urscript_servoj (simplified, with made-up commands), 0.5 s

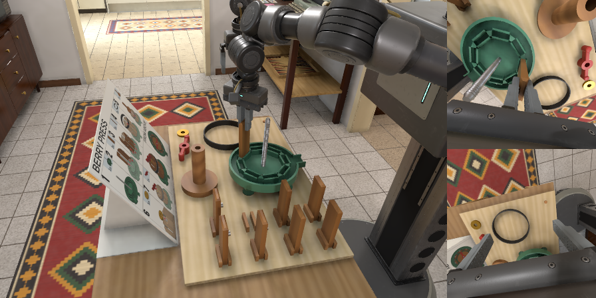R joints 129 42 -123 111 -76 25 63, 486 -333 232, 0 0 -100, -100 0 0, 110. L joints 111 -14 -111 67 -71 32 37, 533 -76 176, -5 -5 -100, 71 -71 0, 11. Torso joints 651. Base. Camera 741 681 672, -15 -79 -60, -98 19 1
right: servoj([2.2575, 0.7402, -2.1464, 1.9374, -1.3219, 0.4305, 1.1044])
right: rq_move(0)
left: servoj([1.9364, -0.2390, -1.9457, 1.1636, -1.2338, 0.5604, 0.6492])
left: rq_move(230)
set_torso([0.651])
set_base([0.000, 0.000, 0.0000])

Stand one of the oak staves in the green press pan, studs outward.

left: servoj([1.9291, -0.2683, -1.9550, 1.1850, -1.2396, 0.5028, 0.6868])
left: rq_move(255)
set_base([0.000, 0.000, 0.0003])
